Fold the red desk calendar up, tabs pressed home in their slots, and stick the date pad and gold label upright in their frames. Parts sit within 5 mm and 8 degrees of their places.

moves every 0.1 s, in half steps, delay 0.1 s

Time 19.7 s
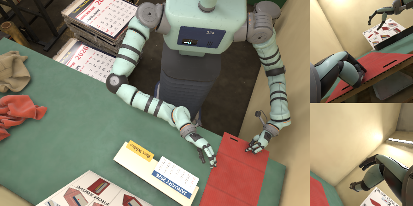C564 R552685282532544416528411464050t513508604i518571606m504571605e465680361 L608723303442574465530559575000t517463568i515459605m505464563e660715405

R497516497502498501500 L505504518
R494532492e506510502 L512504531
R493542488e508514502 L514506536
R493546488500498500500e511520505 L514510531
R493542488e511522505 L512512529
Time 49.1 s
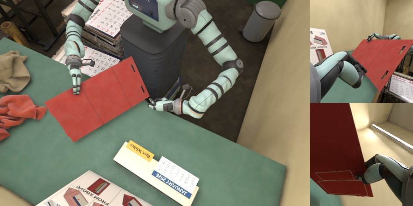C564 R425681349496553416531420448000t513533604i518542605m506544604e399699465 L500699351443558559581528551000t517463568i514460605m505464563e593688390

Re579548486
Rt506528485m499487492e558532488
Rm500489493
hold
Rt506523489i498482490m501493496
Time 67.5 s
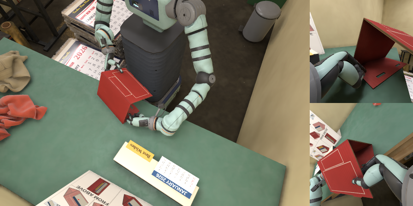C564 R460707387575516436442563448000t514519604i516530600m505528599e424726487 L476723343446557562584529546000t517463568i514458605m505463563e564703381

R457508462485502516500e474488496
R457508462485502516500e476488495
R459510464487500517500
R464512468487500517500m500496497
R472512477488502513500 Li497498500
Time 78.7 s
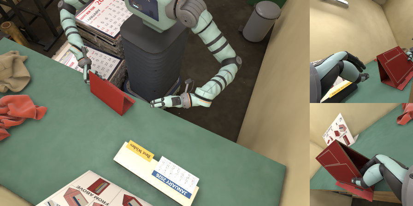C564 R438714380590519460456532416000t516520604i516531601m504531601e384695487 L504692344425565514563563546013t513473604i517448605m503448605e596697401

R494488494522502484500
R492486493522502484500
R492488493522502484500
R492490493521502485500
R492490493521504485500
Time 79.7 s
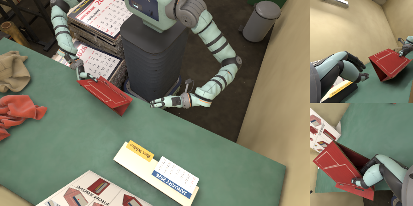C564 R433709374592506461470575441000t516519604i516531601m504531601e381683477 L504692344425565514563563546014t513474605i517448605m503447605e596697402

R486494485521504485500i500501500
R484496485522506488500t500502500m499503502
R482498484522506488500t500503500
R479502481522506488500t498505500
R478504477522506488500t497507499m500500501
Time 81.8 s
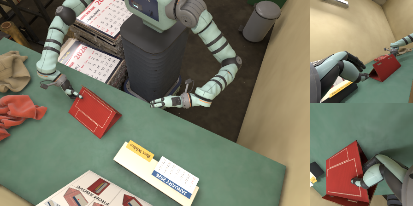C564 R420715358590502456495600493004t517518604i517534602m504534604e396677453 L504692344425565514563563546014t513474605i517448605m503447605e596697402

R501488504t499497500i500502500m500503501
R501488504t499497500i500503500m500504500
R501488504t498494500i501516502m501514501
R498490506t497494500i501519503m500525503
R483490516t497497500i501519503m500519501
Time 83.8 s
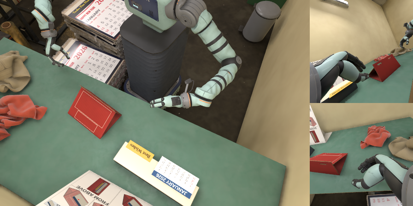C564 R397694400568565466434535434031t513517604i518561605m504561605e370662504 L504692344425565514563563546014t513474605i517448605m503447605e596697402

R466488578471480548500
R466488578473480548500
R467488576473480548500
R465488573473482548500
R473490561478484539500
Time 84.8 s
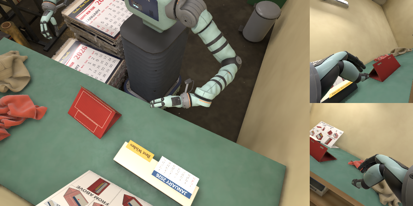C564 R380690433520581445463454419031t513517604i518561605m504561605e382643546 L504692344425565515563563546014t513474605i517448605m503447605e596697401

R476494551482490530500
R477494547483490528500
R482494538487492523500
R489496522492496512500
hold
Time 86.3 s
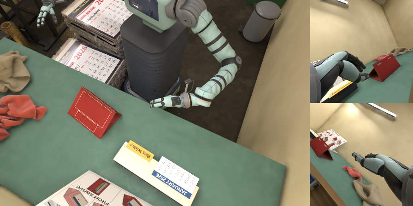C564 R373688445505574433487434426035t560570575i522615587m503621594e390653560 L504692344425565514563562546014t513474605i517448605m503447605e596697401

Rt496501500i497492508m500494505
Rt498488508i492467522m499460517
Rt490476511i492440522m500425501
Rt479467506i496435512m502425473
Rt473465495m503454460
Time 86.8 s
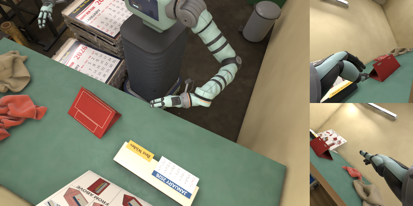C564 R373688445505574433487434426000t547574574i514587605m503583605e390653560 L504692344425565514563562546014t513474605i517448605m503447605e596697401

Rt478465494
Rt480465493i500490498
Rt479463492m500499495
Rt480463491i499493498
Rt482465492 B503506504
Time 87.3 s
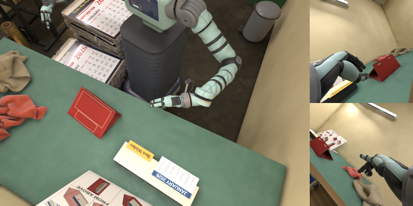C564 R373688445505574433487434426000t541574576i512554608m505537565e390653560 L504692344425565514563562546014t513474605i517448605m503447605e596697401

Rt483464491i498493498m500500499 B509518512
Rt482463491i498494498 B515530520
Rt483464492 B520539526
Rt484464491 B523547531
Rt483462490i496495498 B525552534
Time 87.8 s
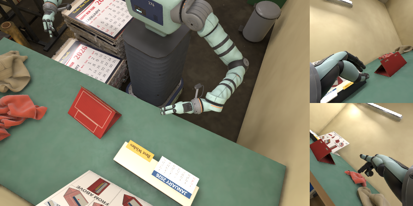C564 R382688427508574433491434426000t541574576i512554608m505537563e392653541 L518692333425565510560563550014t513474605i517448605m503447605e607697395

Rt485463491i497495498 B526555536
Rt486463491i495495498 B525553535
Rt485462490i497494498 B524548532
Rt486464491i495495498 B520541527
Rt486463491i497494498 B515531521
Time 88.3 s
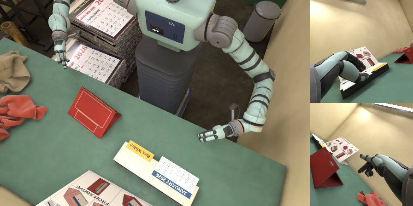C564 R407688383517574435501434425000t541574576i512554608m505537563e402653500 L554693308424565500553563557014t513474605i517448605m503447605e633697382

Rt486464491i495494498 B510519513
Rt485462490i497494498 B504507505
Rt485462490i495494498
Rt486463490i497494498
Rt486464491i496494498
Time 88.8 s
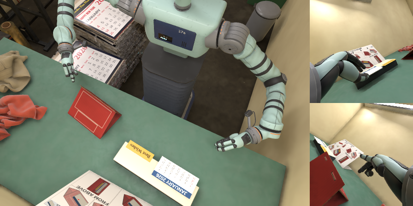C564 R416688371520574436504434425000t541574576i512554608m505537563e406653486 L566692302424565497551563559014t513474605i517448605m503447605e643697378

Rt486463490i497494498
Rt485462490i495494498
R502496501t486463491i497494498
Rt486464491i495494498
Rt485462490i497494498
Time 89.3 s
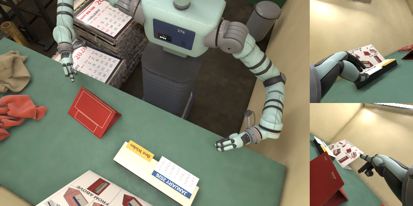C564 R416688370520574436504434425000t541574576i512554608m505537563e406653486 L566692301424565497551562559014t513474605i517448605m503447605e642697378

Rt486464491i495494498
Rt486463491i497494498 L496496501
Rt486464491i495494498 L475494501494502500500
Rt485462490i497494498 L449492501487506500500
Rt485462490i495494498 L423488500481508501500
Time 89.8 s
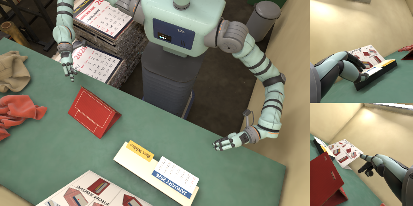C564 R415688371520574436504434425000t541574576i512554608m505537563e406653486 L563692301424565496551564558014t513474605i517448605m503447605e641697377

Rt486463490i497494498 L404484498477508499500
Rt486464491i495494498 L396484500473508498500
Rt486463490i497494498 L393486501473510500500
Rt485462490i495494498 L394490499473510500500
Rt486463491i497494498 L396494500473510500500
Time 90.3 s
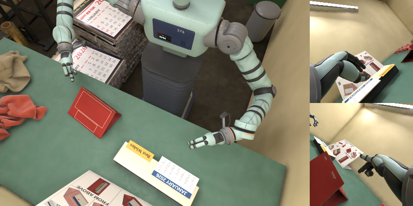C564 R415688371520574436504434425000t541574576i512554608m505537563e406653486 L537689300424564489556574538014t513474605i517448605m503447605e629702364

Rt486464491i495494498 L398494500475510501500
Rt485462490i497494498 L406496499477508499500
Rt486464491i495494498 L429496499482506499500
Rt486463491i497494498 L454496501487504500500
Rt486464491i495494498 L479498502
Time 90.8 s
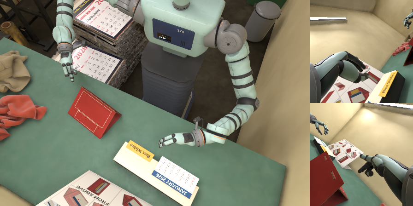C564 R415689371520574436504434425000t541574576i512554608m505537563e406653486 L511689299423561482559579517014t513474605i517448605m503447605e610707353

Rt485462490i497494498
Rt485462490i495494498
Rt486463490i497494498
Rt486464491i495494498
Rt486463490i497494498
Rt485462490i495494498
Rt486463491i497494498 L504498499
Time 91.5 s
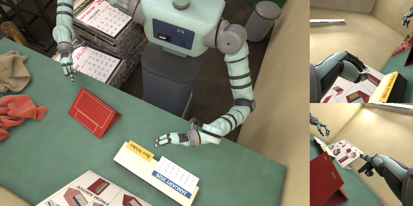C564 R415688371520574436504434425000t541574576i512554608m505537563e406653486 L508689299422560481559580514014t513474605i517448605m503447605e608708352

Rt486464491i495494498
Rt485462490i497494498
Rt486464491i495494498
Rt486464491i497494498 Lt500502500i500502500m500501500
Rt486464491i495494498 Lt499509500i501507498m500507497
Rt485462490i497494498
Rt485462490i495494498 Lt499509500i500507497m500507496
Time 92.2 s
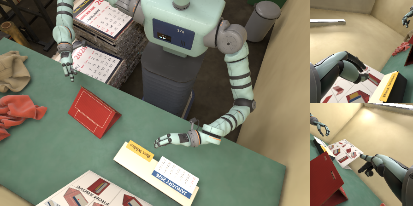C564 R415688371520574436504434425000t541574576i512554608m505537563e406653486 L508689299422560481559580514014t512476605i518450604m503450604e608708352

Rt486463490i497494498 Lt499509500i499507497m500506496
Rt486464491i495494498 Lm501506497
Rt486463490i497494498 Li500505498m501505497
Rt485462490i495494498 Li500505498m500504498
Rt486463491i497494498
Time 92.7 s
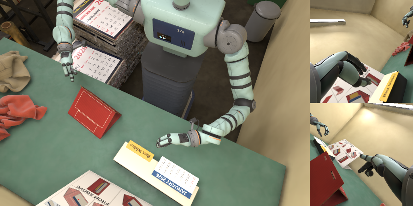C564 R415688371520574436504434425000t541574576i512554608m505537563e406653486 L508689299422560481559580514016t511488605i517460600m504460599e608708352

Rt486464491i495494498 Lt500501500
Rt485462490i497494498
Rt486464491i495494498
Rt486464491i497494498
Rt486464491i495494498
Rt485462490i497494498 L498510501
Rt485462490i495494498 L493530504
Rt486463490i497494498 L488546505
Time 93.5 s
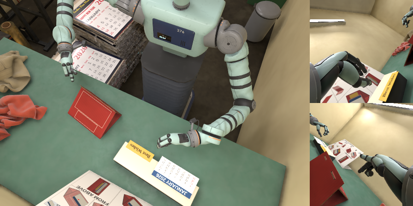C564 R415688371520574436504434425000t541574576i512554608m505537563e406653486 L508690299422560481559580514014t511489605i517464599m504462598e607708352

Rt486464491i495494498 L484556504
Rt486463490i497494498 L482558503
Rt485462490i495494498 L483558501
Rt486463491i497494498 L483546495
Rt486464491i495494498 L483528487
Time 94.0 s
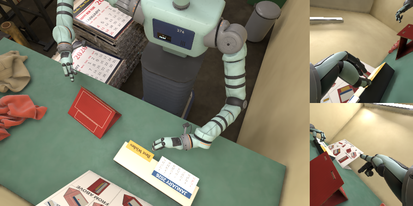C564 R415688371520574436504434425000t541574576i512554608m505537563e406653486 L503705300422560482558580514014t511489605i517464599m504462598e601716358

Rt485462490i497494498 L485512481
Rt486464491i495494498 L488506478
Rt486464491i497494498 L493502483
Rt486464491i495494498
Rt485462490i497494498
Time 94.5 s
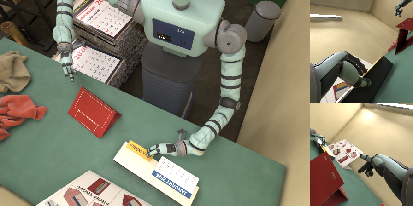C564 R415688371520574436504434425000t541574576i512554608m505537563e406653486 L499710295422560482559580514014t511489605i517464599m504462598e594716357

Rt485462490i495494498
Rt486463490i497494498 Lt500497500
Rt486464491i495494498 Lt500493501
Rt486463490i497494498 Lt500492500
Rt485462490i495494498 Lt500491500
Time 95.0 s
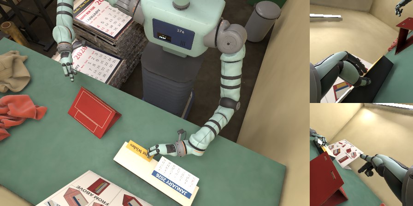C564 R415688371520574436504434425000t541574576i512554608m505537563e406653486 L499710294423560481559580514010t511485605i517464599m504462598e594716357

Rt486463491i497494498 Lt501490499
Rt486464491i495494498 Lt501491499
Rt485462490i497494498 Lt501491499
Rt486464491i495494498 Lt501491499m500501500
Rt486464491i497494498 Lm500502500
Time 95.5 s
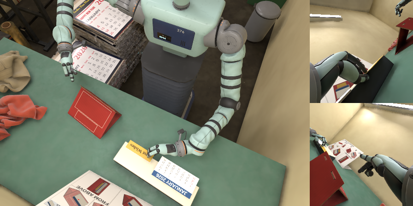C564 R415688371520574436504434425000t541574576i512554608m505537563e406653486 L499710295422560481559580514001t512476605i517463599m504461598e594716357

Rt486464491i495494498 Li499502499m501504499
Rt485462490i497494498
Rt485462490i495494498 Lm500504498
Rt486463490i497494498 Li500503499
Rt486464491i495494498
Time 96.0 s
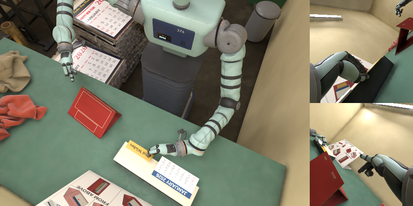C564 R415688371520574436504434425000t541574576i512554608m505537563e406653486 L499710294422560481558580514000t512475605i517464599m505462599e594716357

R498502491501494502500t486463490i497494498 L500492500
R494512473505484506500t485462490i495494498 L500480500
R489518461506478508500t486463491i497494498 L503470503i501498500
R486518458506476508500t486464491i495494498e473486429 L506464506
R484518457507474511500t485462490i497494498e475502430 L509460513i501497501
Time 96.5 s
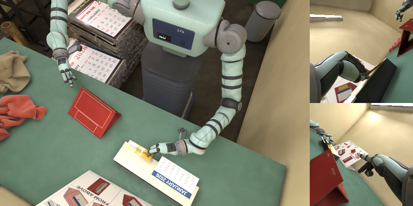C564 R413693363526577442519437425000t541574576i512554608m505537563e401650474 L499705295423561481559580514000t512473605i517463599m505463598e596714355

R484520457507472511500t486464491i495494498 L513454521i500498500
R487522454507472511500t486464491i497494498 L515452521
R488522450509470511500t486464491i495494498 L513456519i499501500
R488524450511470512500t485462490i497494498 L510470516
R486524450509472513500t485462490i495494498 L506486508
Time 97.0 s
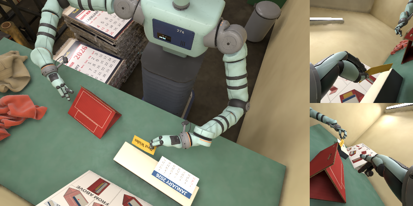C564 R409700351532583455543445429000t541574576i512554608m505537563e397656458 L502695299423561481559580514000t512473605i517462599m505463598e602711352

R487522448507472512500t486463490i497494498 L503494503
R487524448507470511500t486464491i495494498 L502496501499502502500
R487522452509472511500t486463490i497494498
R491518462507478511500t485462490i495494498
R495510474504484507500t486463491i497494498
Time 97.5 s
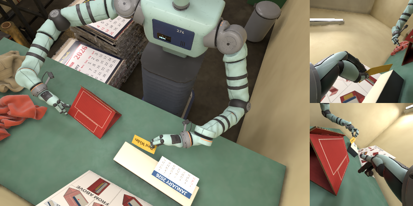C564 R405707338534589471566455440000t541574576i512554608m505537563e398665432 L502694299422560482558580514000t512473605i517462600m505463598e603710352

Rt486464491i495494498
R501496498t485462490i497494498
R501496502t486464491i495494498
Rt486464491i497494498
Rt486464491i495494498 L494498505
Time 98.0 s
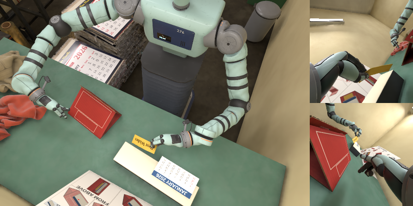C564 R405709335533591473570458443000t541574576i512554608m505537563e400666424 L502694300422560482558580514000t512473605i517462600m505463598e603710352

Rt485462490i497494498 L476498511504502499500
Rt485462490i495494498 L452498519506502500500
Rt486463490i497494498 L432498525509504498500
Rt486464491i495494498 L418498530511506499500e433502486
Rt486463490i497494498 L414498530513506500500
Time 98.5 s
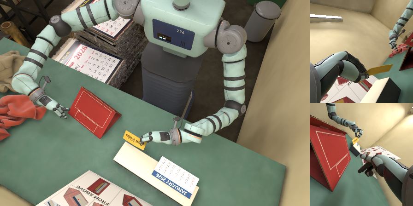C564 R405709335533591473570458443000t541574576i512554608m505537563e400666424 L489694304422561487559579517000t512473605i517462600m505463598e597710350

Rt485462490i495494498 L415498533513504500500
Rt486463491i497494498 L415498533513504500500
Rt486464491i495494498 L415498531513506500500
Rt485462490i497494498 L417500531511506499500
Rt486464491i495494498 L422502529511504499500
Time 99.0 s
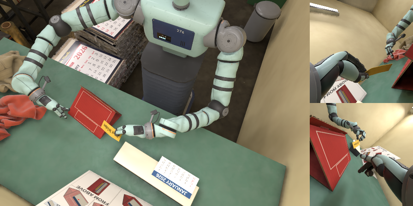C564 R404709335533591473570458443000t541574576i512554608m505537563e400666424 L465695312422562499561576523000t512473605i517462600m505463598e577710347

Rt486464491i497494498 L432506525508504500500
Rt486464491i495494498 L443512522506502500500
Rt485462490i497494498 L452516521504502499500
Rt485462490i495494498 L457514518504502499500e469482493
Rt486463490i497494498 L459516517504500499500e476474484
